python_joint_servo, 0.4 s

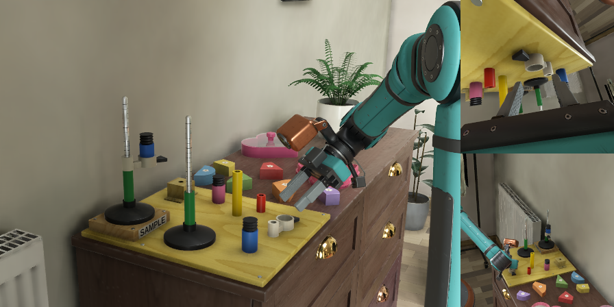R joints 38 3 115 44 89 -126, 562 -197 60, 19 74 -64, -97 24 0, 52. Camera -212 608 493, 74 -61 -29, -63 -78 1
arm.servo_j([0.668, 0.051, 2.001, 0.774, 1.550, -2.204])
arm.gripper.move(0.052)

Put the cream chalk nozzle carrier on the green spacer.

arm.servo_j([0.647, 0.064, 2.048, 0.785, 1.494, -2.234])
